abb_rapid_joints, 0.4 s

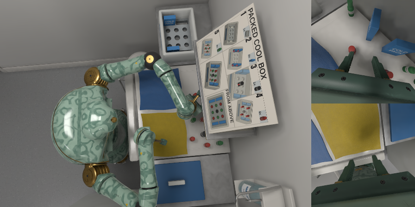R joints 140 31 -86 122 -92 112 -124, 378 -89 151, 0 0 -100, 0 -100 0, 50. L joints 127 14 -102 82 -143 114 64, 669 111 90, 47 35 -81, 59 -81 -1, 52. Torso joints 155. Base. Camera 423 -138 1277, 1 21 -98, 100 -5 0
T_ROB_R: MoveAbsJ [140.3,30.9,-86.0,122.4,-92.4,112.4,-123.6], vmax, fine, tool0;
T_ROB_R: g_MoveTo 50.0;
T_ROB_L: MoveAbsJ [126.9,13.8,-102.4,82.1,-143.5,114.1,64.1], vmax, fine, tool0;
T_ROB_L: g_MoveTo 51.8;
Set_torso [155.3];
Set_base [0.0,0.0,0.0];

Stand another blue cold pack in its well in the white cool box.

T_ROB_R: MoveAbsJ [140.3,30.9,-85.9,122.5,-92.4,112.5,-123.6], vmax, fine, tool0;
T_ROB_L: MoveAbsJ [123.7,11.0,-102.1,67.5,-142.7,107.3,57.0], vmax, fine, tool0;
Set_base [0.1,0.1,0.0];
